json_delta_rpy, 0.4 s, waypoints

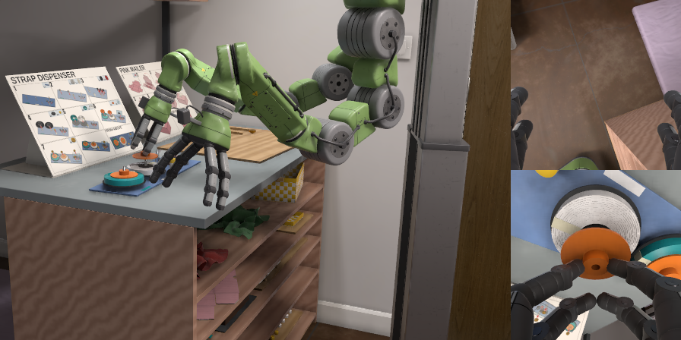R 679 4 89, 41 12 -90, -31 95 -2, 20, tips 19 -17 147, 18 18 147, -18 8 143, -18 -8 143. L 425 542 132, 30 30 -91, 82 -57 8, 126, tips 18 74 147, 18 -74 147, -18 -74 147, -18 74 147. Base. Camera 182 1621 449, 10 -96 -24, -99 -11 3

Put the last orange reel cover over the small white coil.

{"right": {"position": {"x": -1.0, "y": -0.8, "z": -9.0}, "grip": 0.04, "thumb": {"thumb_x": 0.0, "thumb_y": 8.2, "thumb_z": -3.1}, "index": {"index_x": 0.0, "index_y": -10.4, "index_z": -3.3}, "middle": {"middle_x": 0.0, "middle_y": 0.4, "middle_z": 0.3}, "ring": {"ring_x": 0.0, "ring_y": 0.6, "ring_z": -0.5}}, "left": {"position": {"x": -0.1, "y": -0.2, "z": 0.1}}}
